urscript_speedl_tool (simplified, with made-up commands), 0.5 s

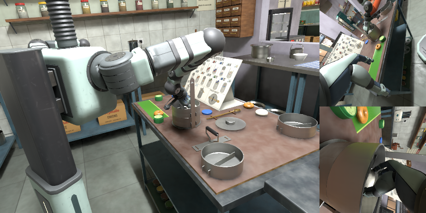R 121 401 952, 61 79 6, -10 0 99, 35, tips 13 7 105, 13 72 105, 6 38 53, -8 36 46. L -310 301 1169, 1 100 -1, -97 1 26, 81, tips 13 11 103, 20 -86 105, 5 -90 105, -8 -34 55. Base. Camera 1268, -3 37 93, 100 9 0

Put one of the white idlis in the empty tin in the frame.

right: speedl(in_tool([0.000, 0.000, 0.001, 0.00, 0.00, 0.00]), a=5)
right: rq_move(132)
right: set_thumb([-0.002, -0.028, 0.001])
right: set_index([-0.001, 0.028, 0.001])
right: set_middle([0.000, 0.000, 0.000])
right: set_ring([0.000, 0.000, 0.000])
left: speedl(in_tool([0.000, 0.000, 0.000, 0.00, 0.00, 0.00]), a=5)
left: rq_move(0)
left: set_thumb([0.000, 0.000, 0.000])
left: set_index([0.000, 0.000, 0.000])
left: set_middle([0.000, 0.000, 0.000])
left: set_ring([0.000, 0.000, 0.000])
set_base([0.000, 0.000, 0.000])
